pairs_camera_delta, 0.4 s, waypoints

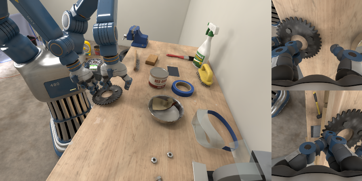R -224 -7 648, 31 77 55, 92 -12 -36, 0, tips 0 11 106, 13 24 124, -15 20 123. L -83 -24 591, 9 78 62, 97 7 -22, 63, tips 0 44 116, 15 -43 118, -15 -42 118. Camera 447, 7 -76 -65

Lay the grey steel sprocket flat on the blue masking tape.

R: position x=+0 y=+4 z=+3 rotation rx=+0.1 ry=-0.5 rz=+0.7 thumb thumb_x=+0 thumb_y=+1 thumb_z=+0 index index_x=-1 index_y=-1 index_z=+0 middle middle_x=+0 middle_y=+3 middle_z=+1 | L: position x=-4 y=+12 z=+10 rotation rx=-0.3 ry=+0.2 rz=-0.3 thumb thumb_x=+0 thumb_y=+1 thumb_z=+0 index index_x=+0 index_y=+0 index_z=+0 middle middle_x=+0 middle_y=+0 middle_z=+0
